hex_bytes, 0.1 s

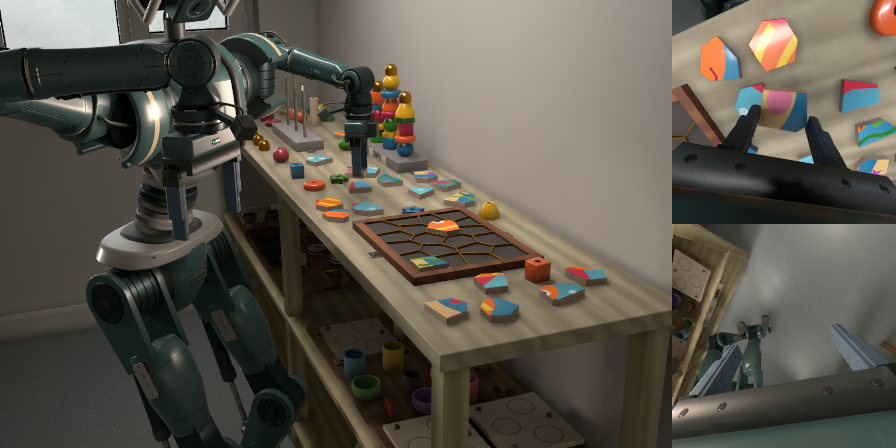R -184 337 998, 0 100 0, -44 0 -90, 110. L 43 500 1823, 0 100 1, 24 -1 97, 57. Base. Camera 597, -1 33 94, 100 3 0

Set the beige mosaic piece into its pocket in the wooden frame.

80080080080080080000073A6E07FE8008018C381E800800800
